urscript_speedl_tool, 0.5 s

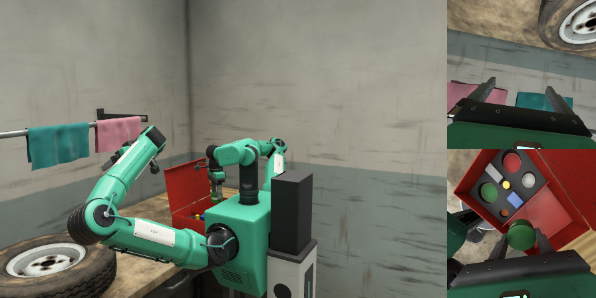R -42 512 1622, 1 100 0, -41 0 91, 57. L -392 272 1252, -73 50 46, -53 1 -85, 110. Base. Camera 656, 0 17 98, 100 2 0

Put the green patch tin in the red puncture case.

speedl(in_tool([0.160, -0.132, 0.012, 0.00, 0.00, 0.24]), a=5) # right
rq_move(129) # right
speedl(in_tool([0.000, 0.002, 0.000, 0.00, 0.00, 0.00]), a=5) # left
rq_move(0) # left
set_base([0.000, 0.000, 0.000])
